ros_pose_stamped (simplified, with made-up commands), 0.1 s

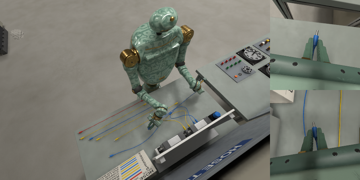R 434 -295 76, 18 -59 -79, -96 -29 0, 12. L 362 305 71, 8 60 -79, 99 -13 0, 11. Base. Camera 629 -458 1132, -47 18 -86, 47 88 -6
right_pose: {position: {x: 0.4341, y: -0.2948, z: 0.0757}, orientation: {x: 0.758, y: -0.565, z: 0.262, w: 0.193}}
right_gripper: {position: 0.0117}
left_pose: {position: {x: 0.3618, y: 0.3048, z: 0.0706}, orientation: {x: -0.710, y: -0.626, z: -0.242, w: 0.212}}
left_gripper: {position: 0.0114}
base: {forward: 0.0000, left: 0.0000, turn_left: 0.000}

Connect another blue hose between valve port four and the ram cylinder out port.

right_pose: {position: {x: 0.4323, y: -0.2870, z: 0.1004}, orientation: {x: 0.800, y: -0.502, z: 0.277, w: 0.175}}
right_gripper: {position: 0.0000}
left_pose: {position: {x: 0.3710, y: 0.2847, z: 0.0946}, orientation: {x: -0.749, y: -0.576, z: -0.258, w: 0.200}}
left_gripper: {position: 0.0000}
base: {forward: 0.0002, left: 0.0001, turn_left: 0.000}
